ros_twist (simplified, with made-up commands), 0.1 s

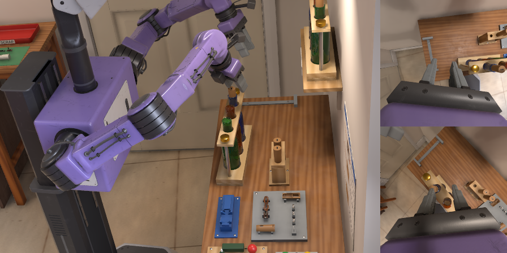R 428 199 255, 19 41 -89, 90 -44 -1, 41. L 425 404 252, 41 -9 -91, -21 -98 0, 34. Base. Camera 794 -1325 1288, -26 76 -60, 96 23 -13

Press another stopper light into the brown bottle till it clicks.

right_twist: {linear: {x: 0.143, y: -0.140, z: -0.095}, angular: {x: -0.08, y: -0.03, z: 0.04}}
right_gripper: {position: 0.041}
left_twist: {linear: {x: 0.000, y: 0.000, z: 0.000}, angular: {x: 0.00, y: 0.00, z: 0.00}}
left_gripper: {position: 0.034}
cmd_vel: {linear: {x: 0.000, y: 0.000}, angular: {z: 0.00}}
